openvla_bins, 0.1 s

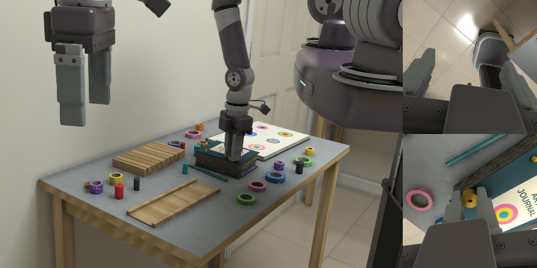R 89 59 1246, -6 95 32, -52 -30 80, 22. L -147 -38 565, -6 95 32, 8 -32 95, 94. Base. Camera 515, 6 -95 -32

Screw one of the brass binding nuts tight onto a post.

127 128 128 125 169 142 34 128 128 128 128 128 128 255 128 128 128
